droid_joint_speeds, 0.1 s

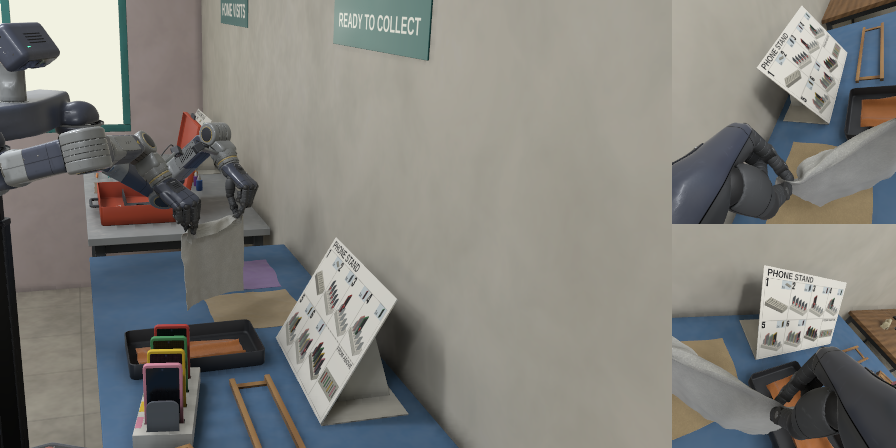R joints 5 107 -96 99 67 -88 117, 465 54 267, 7 16 -98, 95 -32 2, 0, tips 15 38 125, 16 53 126, 6 45 63, -10 43 56, -22 42 51. L joints 51 60 -48 97 63 -91 8, 524 234 264, -5 -17 -98, -95 33 -1, 0, tips 10 -42 122, 17 -51 123, 7 -45 63, -10 -43 56, -22 -42 51. Torso joints 606. Base. Camera 1176 -1644 820, -19 94 -28, 98 21 4

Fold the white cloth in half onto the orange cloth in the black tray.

[0.24, 0.00, -0.02, 0.18, -0.02, -0.14, 0.29, 1.00, 0.000, 0.000, 0.000, 0.000, 0.000, 0.000, 0.000, 0.000, 0.000, 0.000, 0.000, 0.000, 0.000, 0.000, 0.000, -0.43, 0.12, -0.06, -0.34, 0.05, 0.20, -0.13, 1.00, 0.000, 0.000, 0.000, 0.000, 0.000, 0.000, 0.000, 0.000, 0.000, 0.000, 0.000, 0.000, 0.000, 0.000, 0.000, 0.011, 0.000, 0.000, 0.00]
